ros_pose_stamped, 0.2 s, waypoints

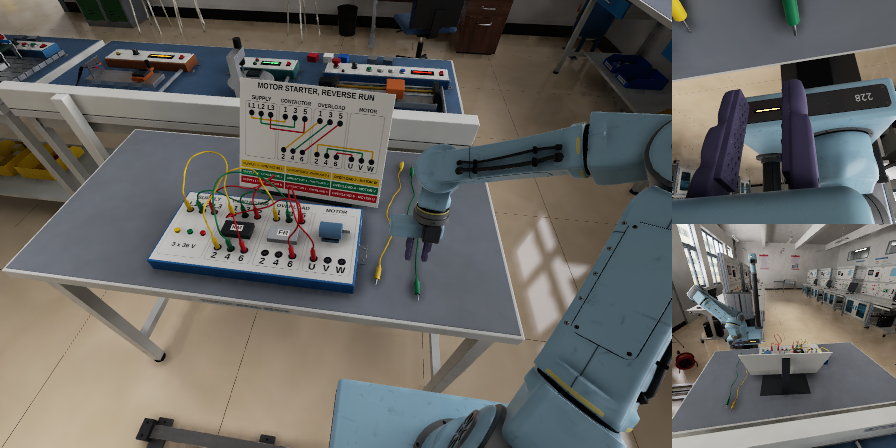R 431 66 910, -32 -1 -95, 4 -100 0, 24. Base. Head 8 50. Camera 17 195 1480, 64 9 -77, 14 -99 0
pose: {position: {x: 0.4313, y: 0.0664, z: 0.9098}, orientation: {x: 0.986, y: 0.020, z: -0.164, w: 0.001}}
gripper: {position: 0.0236}
base: {forward: 0.0000, left: 0.0000, turn_left: 0.000}
head: {pan: 0.140, tilt: 0.871}

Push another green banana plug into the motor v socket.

pose: {position: {x: 0.4457, y: 0.0430, z: 0.8741}, orientation: {x: 0.979, y: 0.011, z: -0.203, w: 0.002}}
base: {forward: 0.0000, left: -0.0001, turn_left: 0.000}
